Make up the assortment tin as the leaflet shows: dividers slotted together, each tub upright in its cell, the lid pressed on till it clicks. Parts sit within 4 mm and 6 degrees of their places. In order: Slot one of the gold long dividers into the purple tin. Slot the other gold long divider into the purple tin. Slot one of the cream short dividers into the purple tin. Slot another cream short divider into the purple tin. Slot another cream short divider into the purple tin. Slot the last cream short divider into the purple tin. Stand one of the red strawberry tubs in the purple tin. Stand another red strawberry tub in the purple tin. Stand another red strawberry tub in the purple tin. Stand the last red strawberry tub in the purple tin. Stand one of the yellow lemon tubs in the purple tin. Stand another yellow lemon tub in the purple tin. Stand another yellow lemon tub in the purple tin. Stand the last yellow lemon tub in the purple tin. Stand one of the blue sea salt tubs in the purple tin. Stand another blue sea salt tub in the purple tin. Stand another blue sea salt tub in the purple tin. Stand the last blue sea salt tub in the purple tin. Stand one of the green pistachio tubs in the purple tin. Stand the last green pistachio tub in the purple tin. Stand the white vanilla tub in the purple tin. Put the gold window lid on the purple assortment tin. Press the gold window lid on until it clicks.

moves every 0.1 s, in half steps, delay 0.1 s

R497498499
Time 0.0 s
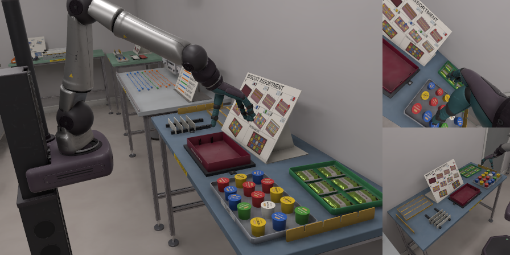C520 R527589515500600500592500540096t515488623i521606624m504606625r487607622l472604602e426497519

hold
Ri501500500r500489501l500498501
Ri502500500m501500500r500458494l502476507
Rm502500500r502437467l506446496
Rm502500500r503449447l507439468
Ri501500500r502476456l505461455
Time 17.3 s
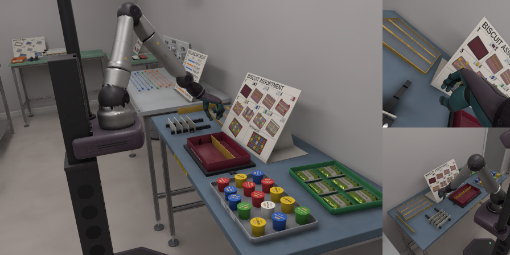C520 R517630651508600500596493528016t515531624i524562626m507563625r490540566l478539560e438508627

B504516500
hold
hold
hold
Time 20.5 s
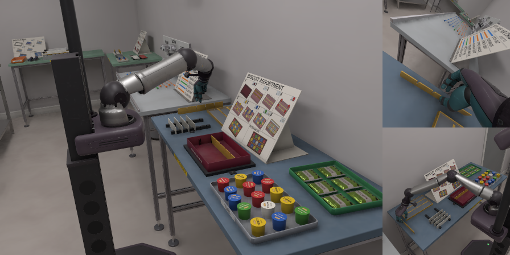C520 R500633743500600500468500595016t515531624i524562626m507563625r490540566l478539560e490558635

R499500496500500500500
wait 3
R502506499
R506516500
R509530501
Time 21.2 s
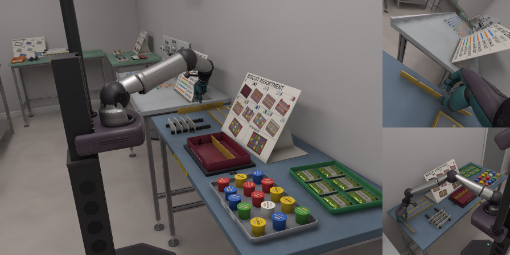C520 R500635743500600500468500595016t515531624i524562626m507563625r490540566l478539560e490559635

R509538501
R504536501
R502530499
hold
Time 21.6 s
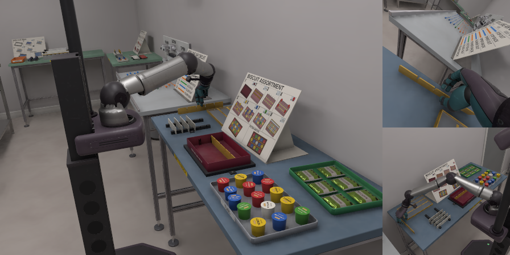C520 R502640743500600500468500595016t515531624i524562626m507563625r490540566l478539560e490563636

hold
hold
hold
Rt500505500i500494500m500495500
hold
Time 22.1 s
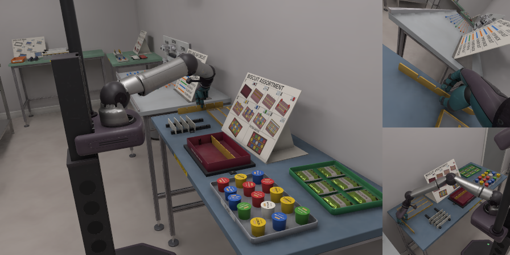C520 R502642743500600500468500595015t515532624i524561626m507562625r490540566l478539560e490564637

R499498496i500494500m500495500
Rt500504500i500494500m500495500
Rt500504500i500494500m500495500
Rt500504500m500494500
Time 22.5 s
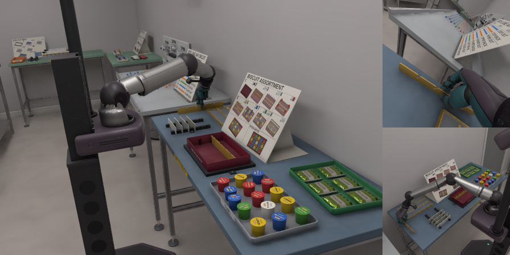C520 R502642743500600500468500595002t515537624i524554626m507555626r490540566l478539560e491564636

R499496498i499498499
R499482498t501506498i498496498m499498498r500500499l500500499
R499464496t502513495i498493497m499496497r500500497l501500497
R498430494t502518493i498491497m499494496
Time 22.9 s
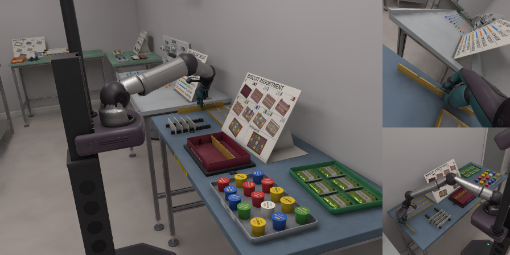C520 R502640743500600500468500595000t515539624i524552625m506553625r490540565l479539559e490563636

R494408483500504500500t502516494m499493496r500500497l501501497
R487410449500514500500m499492496r500500497l501501497
R479430406500526500500
R472458366500536500500t502516494r500500497l500500498
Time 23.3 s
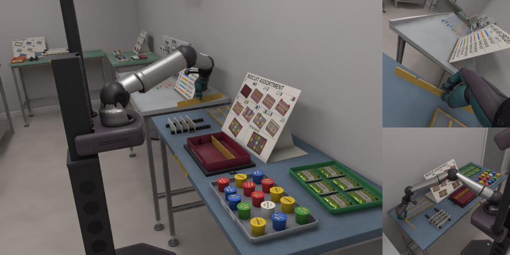C520 R501628740500600500471500596000t515539624i524551626m505553625r490540562l479540555e490555633

R466478343500542500500r500500497l500500498
R465494331498546501500
R463500327499548503500r500501497l500501498
R467502325499548503500
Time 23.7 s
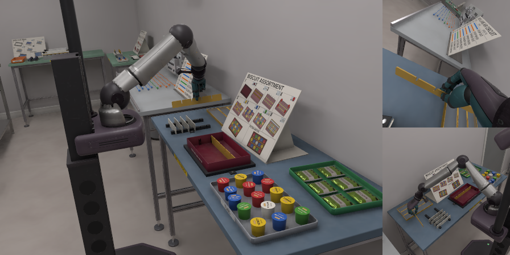C520 R496624713500600500497500600000t515539624i524551626m505553625r490541558l479540553e485527610

R473500325499548503500
R484500324498548501500r499501499l500501499
R492500325498548501500
R501500325498548501500
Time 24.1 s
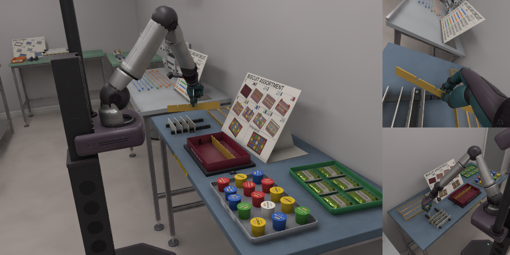C520 R493624685500600500524500597000t515539624i524551626m505553625r490542557l478541551e471511597

R508500327498548501500r500501499
R516500328498548501500
R523500328498548501500
R527500329498548501500
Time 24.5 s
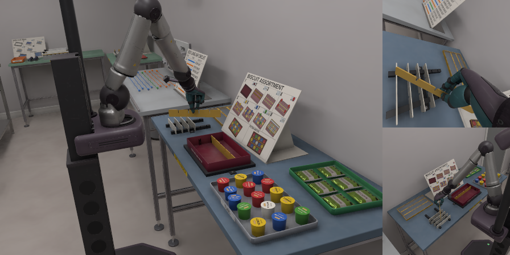C520 R495625658500600500549500587000t515539624i524551626m505553625r490542556l478541551e459503585

R530498330498548501500
R530498330500546500500
R530498330499546498500
R532500329497546499500
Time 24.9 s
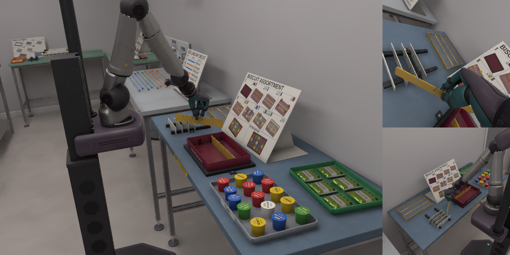C520 R500624632500600501569500572000t515539624i524551626m505553625r490543556l478541551e450500572

R532500331498548501500
R532500331498548501500
R530500332500548500500
R530502336500546500500t501516494i497491496m500493497r500501500
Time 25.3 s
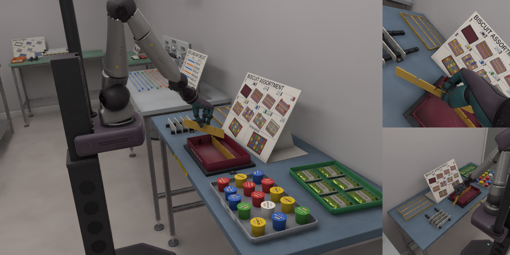C520 R506625605500600500586500552000t515539624i524551626m505553625r490543556l478541551e442501560

R528504349498542501500
R523510379498534501500
R515514413498524501500
R509514451497514499500
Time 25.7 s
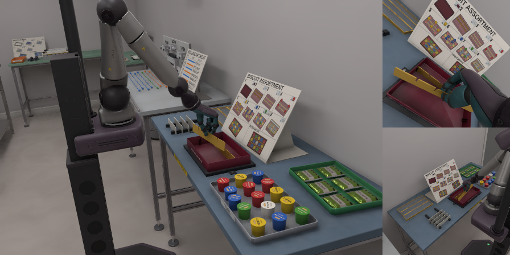C520 R510626584499600500594501533000t514539624i523551625m506553625r490543556l478541551e438502553

R503510476
R500506494
R499504498
hold
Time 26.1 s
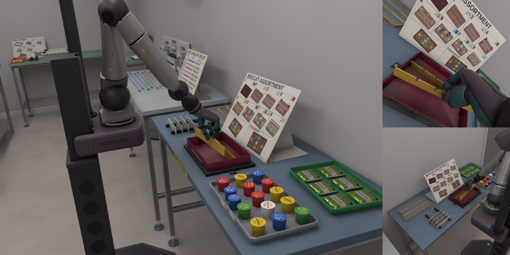C520 R510628581500600500595500531000t514539624i523551625m506553625r490543556l478541551e439503554

hold
hold
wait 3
R499500503
hold
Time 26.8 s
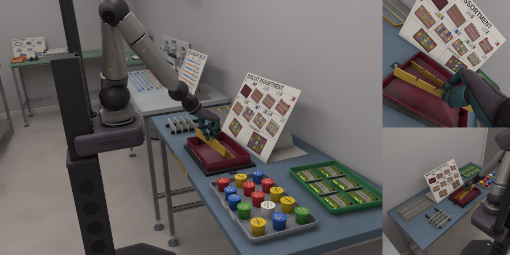C520 R510628581500600499595500531000t514539624i523551625m506553625r490543556l478541551e439503554

hold
hold
hold
R498504501506510492500
R496510501509518484500
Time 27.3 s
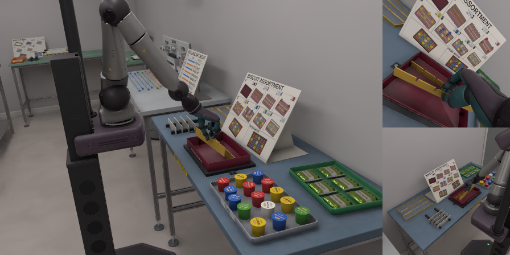C520 R510628582500600499595500530000t514539624i523551625m506553625r490543556l478541551e440502554

R496520501511518484500
R497526499
R499532498
R499536498499502498500
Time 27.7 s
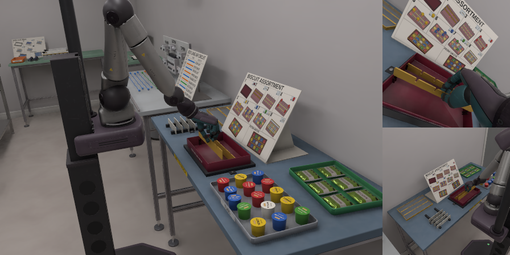C520 R511632582508600504597492522000t514539624i523551625m506553625r490543556l478541551e444504553

R498538501
R498538501i498492497m500492496
R498536501
R497530499
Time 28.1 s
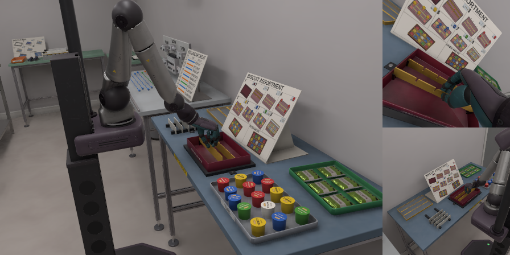C520 R511638582508600504597491522000t514539624i523551626m506553625r490543556l478541551e452508551

R497522499
R498514501
hold
hold
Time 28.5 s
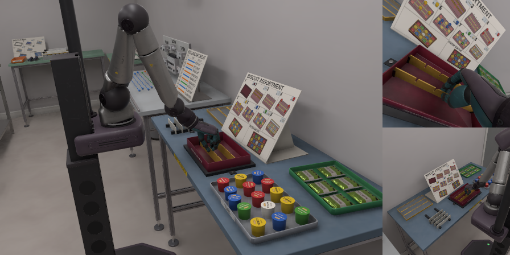C520 R510641582508600504597491522000t514539624i523551626m507553625r490543556l478541551e455510549

hold
Rt501512496i499494498m499494497
Rt500504499i500498499m500498499
Rt500499500i500501500m500501500
Rt500497500i500503500m500503500
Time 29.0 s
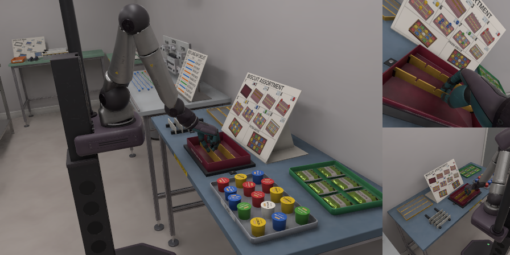C520 R510641582508600504597491522000t514538624i524552626m507553626r490543556l478541551e455510549

Rt500495500i500505500m500505500
Rt501491500i501514501m500509500r500498503l500499501
Rt501494500i500509500m500507500r500499503l501498505
Rt501498500r500498507l500499504
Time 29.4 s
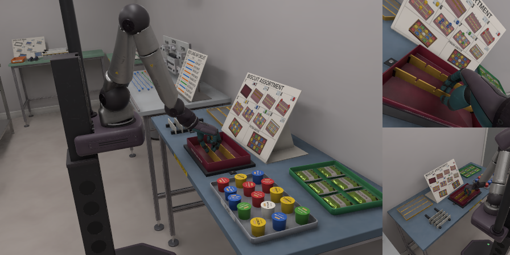C520 R510641582508600504597491522013t514532624i524561626m507560625r490542558l478541552e455510549

Rr500500504l500499503
Rr500499503l500500502
R500498500r500500502
R500484500l501500502
R499468503r500500502
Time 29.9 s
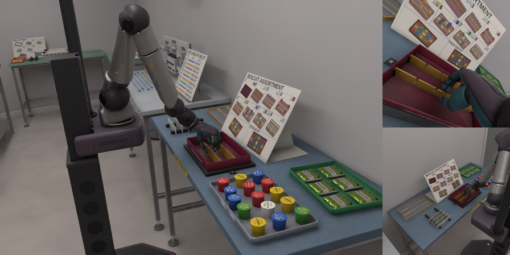C520 R511641582508600504597492522016t515531624i524563626m507563625r490541563l478540557e455510550

R492446522r500500502l500500502
R486434547501498502500l500500502
R478444585499498503500r500499501
R472462619499496503500
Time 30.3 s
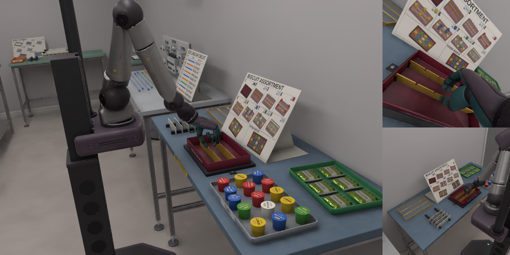C520 R510633586508600504597492522016t515531624i524563626m507563625r490541566l478539559e447503559

R467482640499496503500
R467490646499496503500
R465496647499496503500
R463498649499496503500e513496595
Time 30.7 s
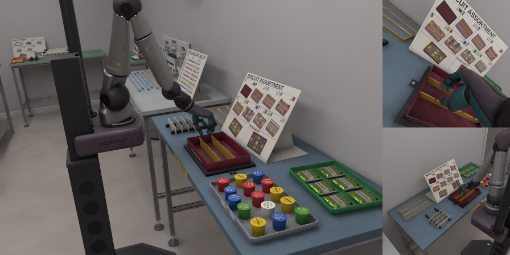C520 R505630607506600503597494524016t515531624i524563626m507563625r490540566l479539559e448499578

R462498652497496503500e515502588
R461500656497496505500e516506585
R460500657497496505500
R460500659499496504500
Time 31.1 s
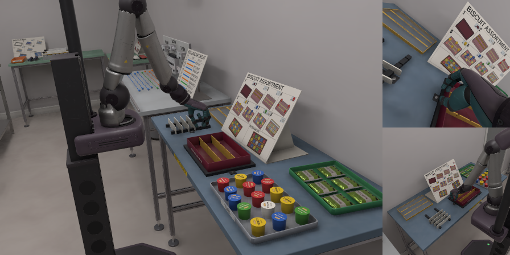C520 R499629631504600502596495526016t515531624i524563626m507563625r490540566l479539559e450499592

R458500659499496504500
R460500657499496504500
R460502652499496504500
R462506645499496504500
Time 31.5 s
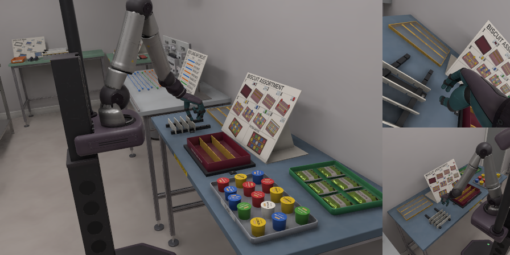C520 R493629657502600501596498529016t515531624i524563626m507563625r490540566l479539559e455503604

R468512618499496504500
R476516586
R487516549
R492512522
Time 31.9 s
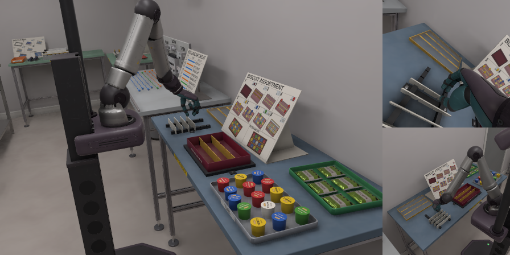C520 R489632675500600500595500530016t515531624i524563626m507563625r490540566l479539559e459508614

R498508507
hold
hold
hold
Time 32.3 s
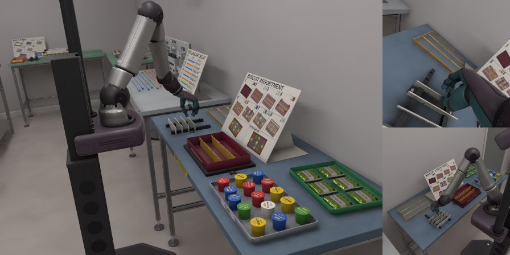C520 R488633677500600500595500530016t515531624i524563626m507563625r490540566l479539559e460509615

hold
hold
R499498496
R498498494
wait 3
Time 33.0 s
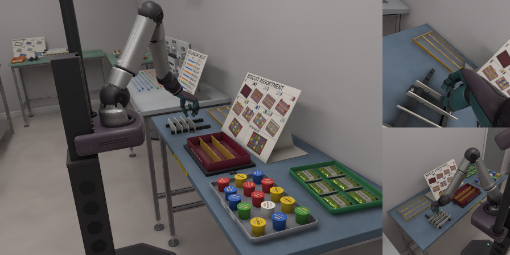C520 R488633677500600500595500530016t515531624i524563626m507563625r490540566l479539559e460509615

R499506496
R499516496
R499530496500498500500
R497538497
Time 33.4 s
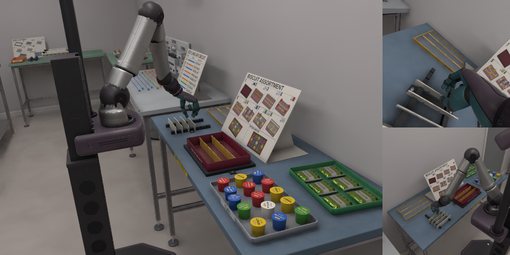C520 R488635677500600500595500531016t515531624i524563626m507563625r490540566l479539559e461509616

R497536499
R497528499
R499516498
hold
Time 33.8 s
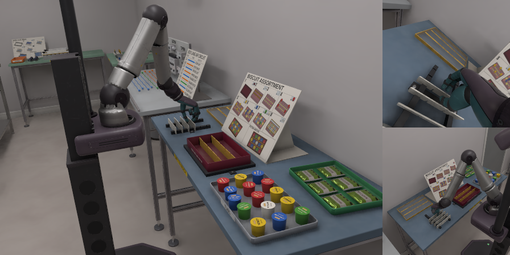C520 R488640677500600500595500531016t515531624i524563626m507563625r490540566l479539559e464513619

hold
hold
Rt500505500i500494500m500495500
hold
Ri500494500m500495500
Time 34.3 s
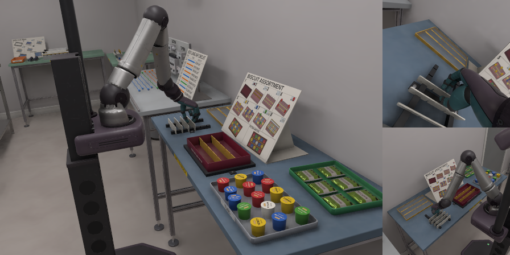C520 R488641677500600500595500531011t515534624i524560626m507560626r490540566l479539559e464513620

Rt500504500i500494500m500495500
Rt500504500i500494500m500495500
Rt500504500i500494500m500494500
R499496498i500498499
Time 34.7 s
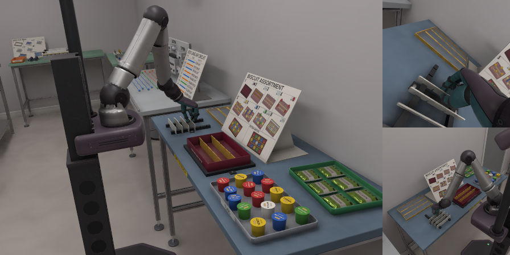C520 R488641677500600500595500531001t515538625i524554626m507554626r490540566l479539559e464513620

R499484496t500506498i499496498m499498498
R497466497t501513495i498493497m499496497r500500497l500500497e487482479
R498436494499502498500t502518492i498491496m499493495l501500497e470464460
R502412487499504498500t502516493r500500497
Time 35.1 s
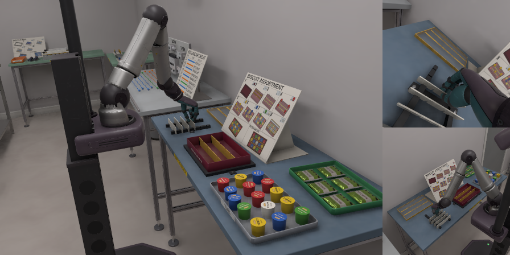C520 R488638677500600500595500531000t515540624i524553626m506553625r490540564l478539558e463511617

R512412454500518500500t502516494i497490496r500500497l501501498
R525430416500532500500i497491497l500500498
R537458376501548502500r500500497l500500498
R542478355500556500500r500500497l500500498
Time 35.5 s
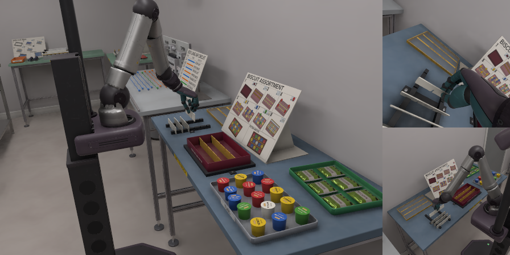C520 R491625669501600500598499521000t515540624i524552626m506553625r490540561l479540555e454503606

R545490344500562500500
R546496341500564500500r500501497l500501498
R547498339500564500500
R547498339500564500500
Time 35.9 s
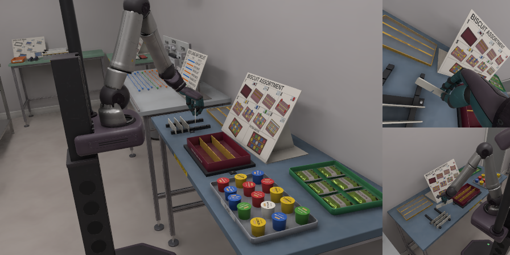C520 R497624648500600500600500492000t515540624i524552626m506553625r490540558l479540553e450500600

R547498339498564501500r499501499l500501499
R547498339498564501500
R547500339498564501500
R547500339500564500500r500502499l500500499
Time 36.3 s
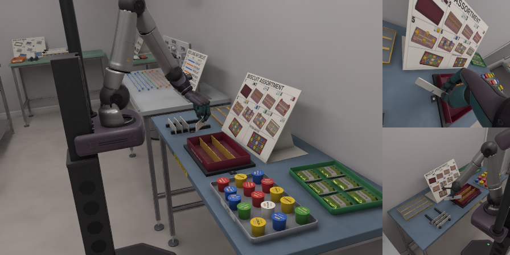C520 R505624623500600500591500458000t515540624i524552626m506553625r490541557l478542552e447498595

R547498339500564500500
R547498337500564500500
R545498339500562500500
R544500342498562501500
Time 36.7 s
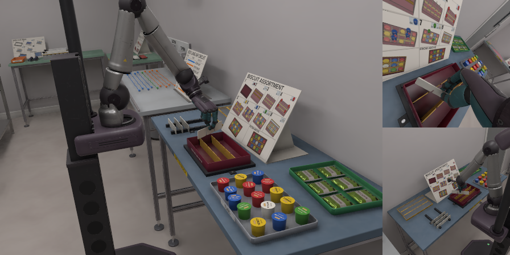C520 R513624598500600501571501430000t515540624i524552626m506553625r490543556l478542551e449499590

R544504346497560499500
R541508358497556499500
R530514389499544498500
R520518422500530500500
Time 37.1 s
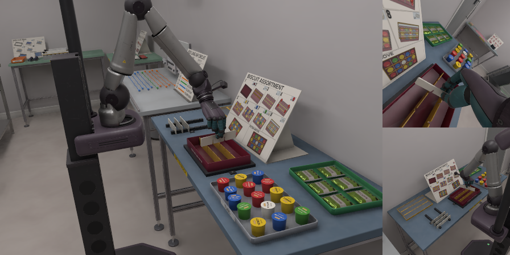C520 R520624574500600501544501410000t515540624i524552626m506553625r490543556l478542551e455501586

R509516457500516500500
R504512480
R500508494
hold
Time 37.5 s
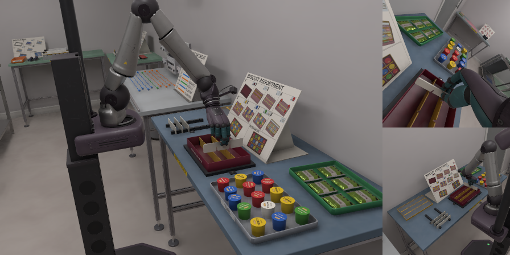C520 R523627564500600501532501405000t515540624i524552626m506553625r490543556l478542551e461504584

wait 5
R498500501
hold
hold
Ri497490496m500494497
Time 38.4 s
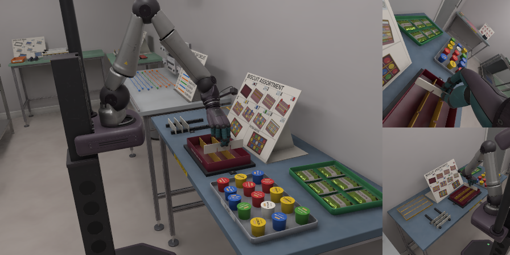C520 R523628564500600500532500405000t515540624i524552626m506553625r490543556l478542551e461504584

hold
hold
R496506499494506494500
R493514498487512487500
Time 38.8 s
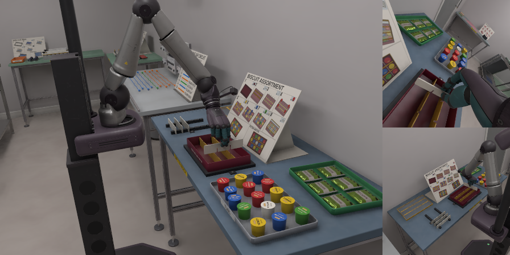C520 R523628564501600500531500405000t515540624i523552626m507553625r490543556l478542551e461504584

R492524501
R494528500
R496532499497504497500
R497536499
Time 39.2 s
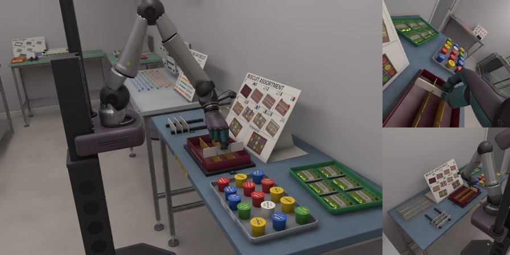C520 R523632564505600495526494404000t515540624i523552626m507553625r490543556l478542551e466506587

R497538499
R499538498
R497534499
R497530499
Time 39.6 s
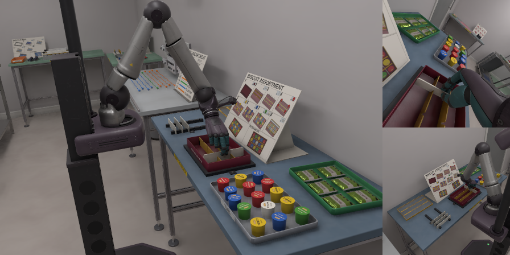C520 R523638564505600494526493404000t515540624i523552626m507553625r490543556l478542551e471510588

R497522499
R497514499
hold
hold
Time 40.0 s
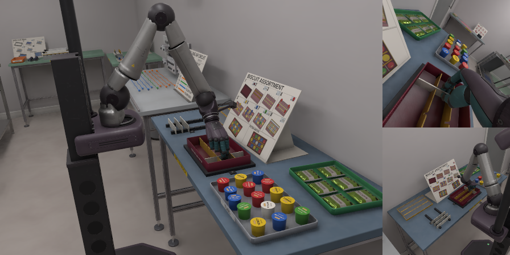C520 R523641564505600494526493404000t515540624i523552626m507553625r490543556l478542551e473512588

hold
R500502500t502512496i499493497m499495498
Rt501504499i500498499m500498499
Rt500499500i500501500m500501500
Rt500497500i500503500m500503500
Rt500495500i500505500m500505500
R497500499t500491500i500513500m500509500r500498504l501499504
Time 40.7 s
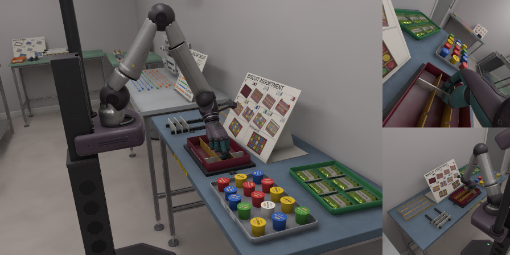C520 R523641564505600494526493404002t515537624i524554626m507555625r490543556l478542551e474512589

Rt500494500i500509500m500507500r500499504l500499503
Rt500497500i500505500r500498507l501498506
R497496499r500500504l500499503
R497486499i500499500r500500503l500500503
